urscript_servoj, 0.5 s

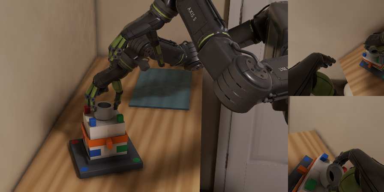R joints 60 4 -52 81 27 -79 32, 591 56 187, 9 2 -100, 92 39 9, 52, tips 15 14 125, 24 81 126, 6 82 125, -10 43 56, -22 42 51. L joints 106 55 -70 112 80 -97 55, 464 229 409, 0 0 -100, -100 0 0, 96, tips 15 12 123, 21 -106 124, 4 -106 125, -13 -107 122, -28 -104 102. Torso joints 449. Base. Camera 327 1281 823, 10 -90 -43, -99 -12 0
servoj([1.0534, 0.0695, -0.9103, 1.4142, 0.4797, -1.3842, 0.5506]) # right
rq_move(118) # right
set_thumb([0.015, 0.014, 0.125]) # right
set_index([0.024, 0.081, 0.126]) # right
set_middle([0.006, 0.082, 0.125]) # right
set_ring([-0.010, 0.043, 0.056]) # right
set_little([-0.022, 0.042, 0.051]) # right
servoj([1.8567, 0.9613, -1.2255, 1.9595, 1.3985, -1.6892, 0.9532]) # left
rq_move(0) # left
set_thumb([0.015, 0.012, 0.123]) # left
set_index([0.021, -0.106, 0.124]) # left
set_middle([0.004, -0.106, 0.125]) # left
set_ring([-0.013, -0.107, 0.122]) # left
set_little([-0.028, -0.104, 0.102]) # left
set_torso([0.449])
set_base([0.000, 0.000, 0.0000])

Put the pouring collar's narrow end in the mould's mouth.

servoj([1.0877, 0.0334, -0.9052, 1.3197, 0.5256, -1.4138, 0.5139]) # right
rq_move(156) # right
set_thumb([0.018, 0.049, 0.115]) # right
set_index([0.022, 0.062, 0.123]) # right
set_middle([0.006, 0.064, 0.121]) # right
set_ring([-0.010, 0.043, 0.055]) # right
